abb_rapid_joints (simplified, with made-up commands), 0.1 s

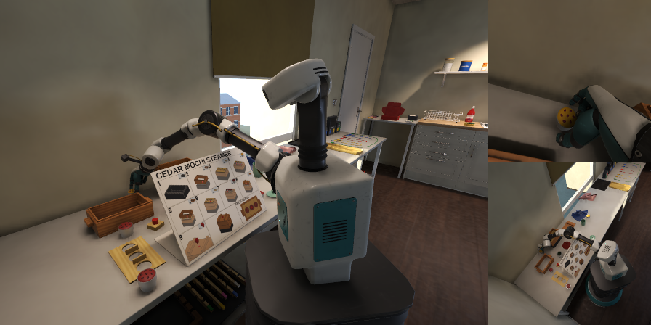R joints -49 139 58 -48 21 -118, 654 -517 922, 30 17 -94, 50 -86 0, 43, tips 15 8 125, 15 88 126, 6 43 74, -10 40 66, -21 39 59. Torso joints 248. Base. Camera 261 465 1399, -12 -93 -34, -99 12 1
MoveAbsJ [-49.3,139.1,58.3,-47.6,21.3,-118.4], v10, fine, tool0;
g_MoveTo 43.0;
Set_thumb [14.8,7.5,124.6];
Set_index [15.0,87.7,125.9];
Set_middle [6.1,43.4,73.8];
Set_ring [-9.7,40.0,66.3];
Set_little [-21.2,39.5,59.2];
Set_torso [247.7];
Set_base [0.0,0.0,0.0];

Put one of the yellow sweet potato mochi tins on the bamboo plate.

MoveAbsJ [-50.2,139.1,58.1,-47.4,20.7,-118.2], v50, fine, tool0;
g_MoveTo 39.4;
Set_thumb [14.8,10.5,124.6];
Set_index [14.9,85.7,125.9];
Set_middle [6.1,43.4,73.9];
Set_ring [-9.7,39.9,66.3];
Set_little [-20.9,39.5,59.3];
Set_base [0.2,0.2,0.0];
